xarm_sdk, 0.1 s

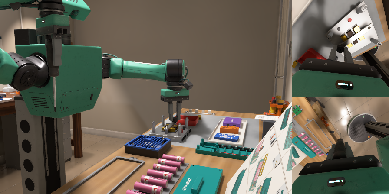R 333 -327 304, -1 0 -100, -95 32 1, 29. L 535 122 63, 0 0 -100, -71 -71 0, 24. Base. Camera 877 -852 309, -43 89 -15, 90 44 -1
right.set_servo_cartesian([333.4, -326.9, 303.9, 179.5, -0.5, -108.4])
right.set_gripper_position(222)
left.set_servo_cartesian([534.9, 121.9, 63.3, -179.9, -0.1, -45.1])
left.set_gripper_position(182)
base.move(0.0, 0.0, 0.0)

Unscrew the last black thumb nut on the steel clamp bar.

right.set_servo_cartesian([333.3, -327.1, 304.5, 179.4, -0.4, -108.4])
right.set_gripper_position(0)
left.set_servo_cartesian([534.4, 121.7, 63.2, -180.1, 0.1, -15.4])
left.set_gripper_position(0)
